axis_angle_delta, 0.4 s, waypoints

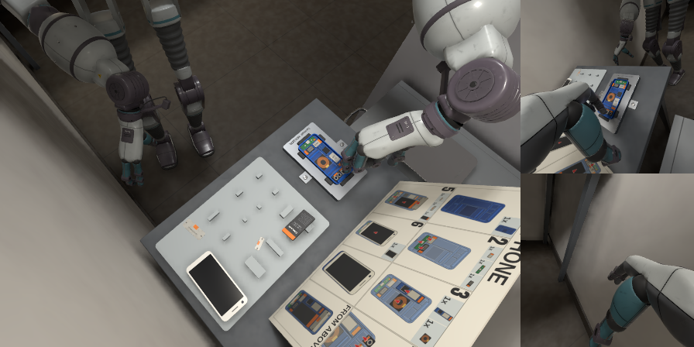R 338 -121 573, 1 1 -100, 82 -57 0, 119, tips 21 -14 152, 30 130 154, 6 130 155. L 685 378 890, 13 9 -99, 23 97 12, 53, tips 21 -7 153, 22 -108 154, 9 -54 92. Base. Camera 832 25 1482, -33 19 -93, 38 92 5

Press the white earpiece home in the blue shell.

right position: 0.0 0.0 0.0; thumb: 0.0 0.0 0.0; index: 0.0 0.0 0.0; middle: 0.0 0.0 0.0
left position: 0.0 0.0 0.6; rotation: 0.97 0.25 0.01 0.1; gripper: 5.3; thumb: 0.1 0.0 -0.1; index: -0.1 0.0 0.0; middle: 0.0 0.0 0.0
base: 0.0 0.0 0.0
